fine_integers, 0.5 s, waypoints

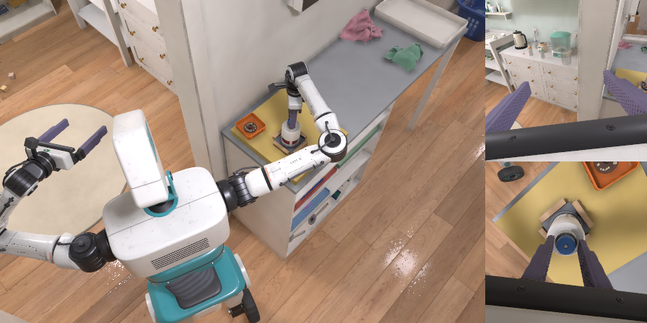R 327 -576 178, 0 0 -100, 90 -44 0, 42. L 373 133 477, 70 -66 -29, -66 -75 9, 128. Base. Camera -515 -32 1413, 51 -20 -84, -41 -91 -4
32735,-57618,17826,-26676,-16549,6,4167,37330,13286,47719,20735,-7040,14803,12800,0,0,0

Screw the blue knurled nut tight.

32696,-57649,17932,-14801,-27708,-15,4166,37324,13298,47720,20734,-7043,14804,12800,-1,-1,-1
